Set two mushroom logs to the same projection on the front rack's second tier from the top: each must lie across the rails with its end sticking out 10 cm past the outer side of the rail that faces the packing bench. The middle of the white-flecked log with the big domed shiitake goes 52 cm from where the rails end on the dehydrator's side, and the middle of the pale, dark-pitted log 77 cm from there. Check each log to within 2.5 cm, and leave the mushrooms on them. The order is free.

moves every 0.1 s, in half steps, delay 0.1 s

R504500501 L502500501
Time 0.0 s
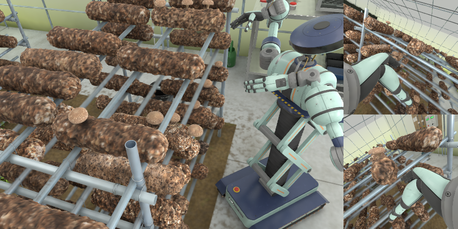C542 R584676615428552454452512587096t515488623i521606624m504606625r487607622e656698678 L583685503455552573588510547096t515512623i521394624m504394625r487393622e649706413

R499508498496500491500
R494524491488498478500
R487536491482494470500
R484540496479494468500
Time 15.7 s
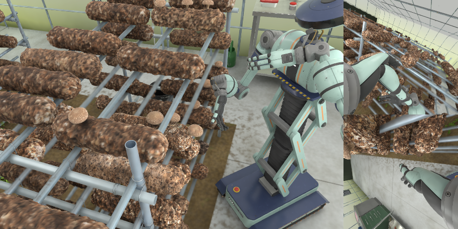C542 R557737499548507413448583478000t556603575i521605624m504600625r487594621e592765594 L583657503455552573588510547096t515512623i521394624m504394625r487393622e649677413

R471484508487516499500e482492519 L479552460542492470500t500493501i500507501m500508500r500508500
R461480508485520500500e478490526 L472564456552492462500t500490501i500509501m500510500r500510500
R446476514481526499500e481492522 L461580452562490453500t500489500i500510500m500511500r500510500
R435472519479530497500e493496506 L455592446569490447500t500489500i500510500m500511500r500511500
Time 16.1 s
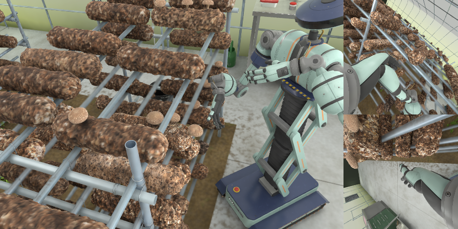C542 R550734500539499408447582477000t556603575i521605624m504600625r487594621e591765599 L579666496460538583584479550088t515505624i521402626m504401625r488401622e656688410

R433470520476534496500e505502486 L456602441569488447500t500489500i500511500m500511500r500511500
R434466515476534496500e501500487 L461606438565484450500t500493500i500511500m500511500r500511500
R434468515477534498500e490496494 L465610437560484453500t500494500i500504500m500505500r500505500
R430466518479534497500e486494487 L464608441557484456500t500496500i500504500m500505500r500504500
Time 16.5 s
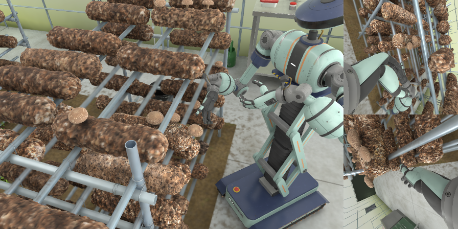C542 R533726503514481403443579476000t556603575i521605624m504600625r487594621e592765601 L568689482460505592559425530059t515491624i521417626m504417625r488416622e670705410

R429472521482534494500e480490489 L459608447553484459500t499500500i500501500m500501500r500502500
R428474519485534491500e474486486 L457604453551484460500t500492500i500506500m500503500
R428478519491534488500e464480489 L453600461550484460500t500499500i500501500m500501500
R427482521494534485500e461480479 L448594468551484460500t500496500i500502500m500502500
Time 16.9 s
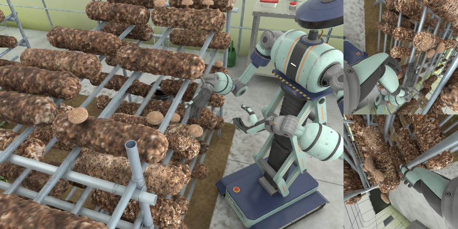C542 R518721507493470405441579480000t556603575i521605624m504600625r487594621e590764600 L560708472450486586534406505054t515488624i521419626m504419625r488419622e672713412

R426486524498532484500e462480466 L444588477553484459500t500501500i500499500m499500500
R424494524500532484500e458476466 L440584485553484459500i500499500m500499500
R422498525501530481500e451468478 L437580489557482456500m500499500
R422502525503528481500e450464476 L438580491558480452500
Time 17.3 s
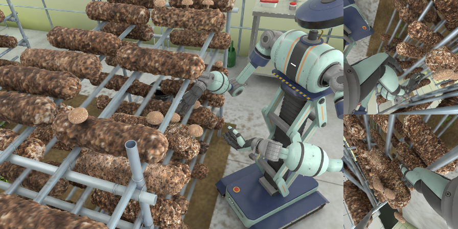C542 R501719511468470410447584491000t556603575i521606624m504600625r487594621e584761597 L547726466435473571507405470051t515486624i521421626m504420625r488419622e664724417

R429506523503524481500i500503499e457466470 L440582493561476449500
R441514518503520481500 L445582494561474449500
R454518514504512482500 L451572496559474449500
R468518512504506484500 L456554499554476453500
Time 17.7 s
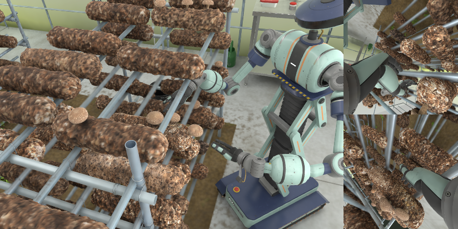C542 R485721516449478417459591501000t556603575i521608624m504600625r487594621e577756593 L533744463415474547484429431052t515486624i521420626m504419625r488419622e654734425

R484512508 L458532505545480459500
L461514510537484466500
L477502508522490480500
hold
